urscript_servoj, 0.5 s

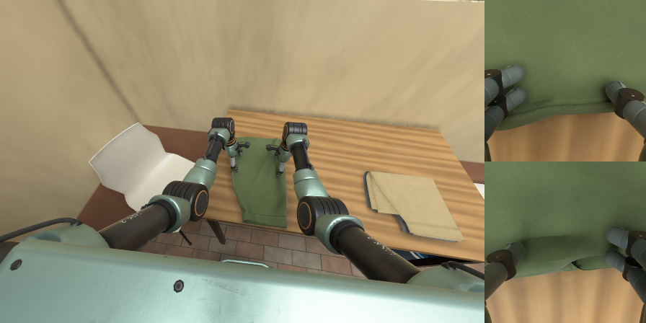R joints 35 -11 55 -4 -89 7, 594 -115 38, 1 9 -100, 100 -2 1, 74, tips 0 -46 146, 12 45 147, -12 45 147. L joints 36 -12 52 2 -87 6, 598 80 38, 1 -20 -98, -100 2 -2, 74, tips 0 47 146, 12 -45 147, -12 -45 147. Torso joints 791. Base. Camera 127 7 740, 56 6 -83, 10 -99 0
servoj([0.6127, -0.1938, 0.9598, -0.0702, -1.5604, 0.1293]) # right
rq_move(105) # right
set_thumb([0.000, -0.046, 0.146]) # right
set_index([0.012, 0.045, 0.147]) # right
set_middle([-0.012, 0.045, 0.147]) # right
servoj([0.6302, -0.2060, 0.9147, 0.0360, -1.5136, 0.1000]) # left
rq_move(104) # left
set_thumb([0.000, 0.047, 0.146]) # left
set_index([0.012, -0.045, 0.147]) # left
set_middle([-0.012, -0.045, 0.147]) # left
set_torso([0.791])
set_base([0.000, 0.000, 0.0000])

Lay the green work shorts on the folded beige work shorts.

servoj([0.6208, -0.2069, 0.9124, -0.1158, -1.5210, 0.1433]) # right
rq_move(104) # right
set_thumb([0.000, -0.047, 0.146]) # right
servoj([0.6305, -0.2240, 0.8804, -0.0252, -1.4741, 0.1118]) # left
rq_move(103) # left
set_base([0.000, 0.000, -0.0003])
